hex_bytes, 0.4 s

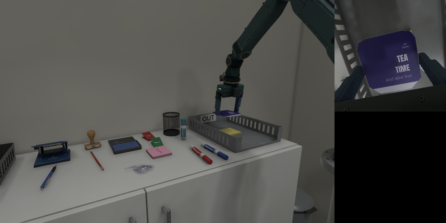R 262 213 884, -6 99 13, 91 0 41, 97. Camera 328, -1 23 97, 100 3 0

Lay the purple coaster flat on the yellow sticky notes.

7F68E59E5800800800233
